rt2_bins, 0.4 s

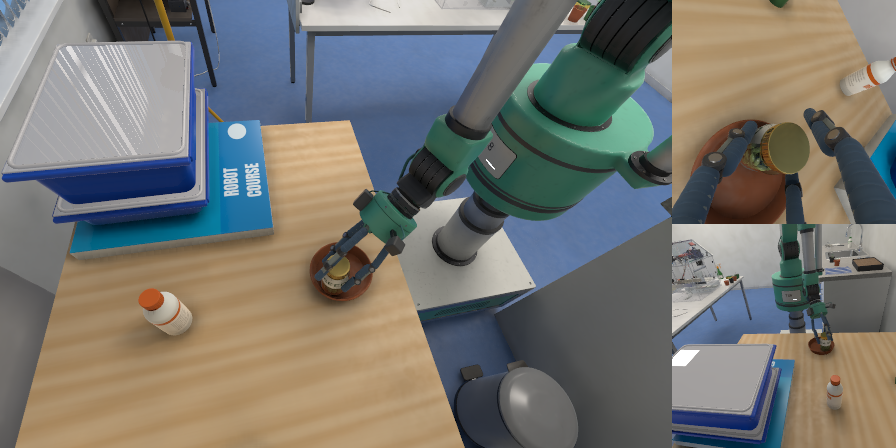R 640 247 84, 66 27 -70, 65 27 71, 70. Camera 746 496 690, -19 -51 -84, -97 21 10

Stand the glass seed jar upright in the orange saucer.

0 128 128 128 128 128 128 78
